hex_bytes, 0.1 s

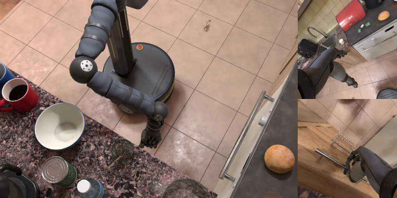R -76 1169 303, -47 45 -76, 24 89 38, 0, tips 18 40 105, 20 51 107, 7 44 66, -10 42 58, -22 41 53. L 238 731 823, 0 100 0, -91 0 42, 96, tips 15 12 123, 21 -106 124, 4 -106 125, -13 -107 122, -28 -104 102. Camera 2063, -3 91 42, 100 3 0

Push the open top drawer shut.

7FD7EC82F800800800FF98027E881A7FE81E80B800800800800800800800800800800800800800800800000800800800800800800800800800800800800800800800
